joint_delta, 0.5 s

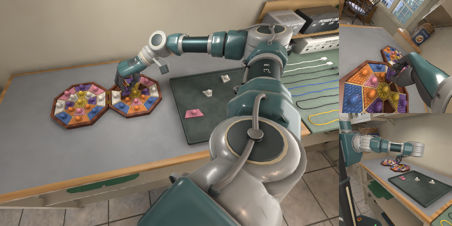R joints 71 74 -86 96 138 -42 -75, 523 -235 876, 18 30 -94, 38 86 34, 7, tips 15 34 125, 24 57 126, 6 54 125, -10 43 56, -22 42 51. Torso joints 637. Base. Head -46 57. Camera 102 -55 1345, 37 -39 -84, -72 -69 0

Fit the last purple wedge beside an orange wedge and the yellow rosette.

R520456483462504508498493t503518494i497487495m500494497r500500500l500500500 T498 B500500500 E500500
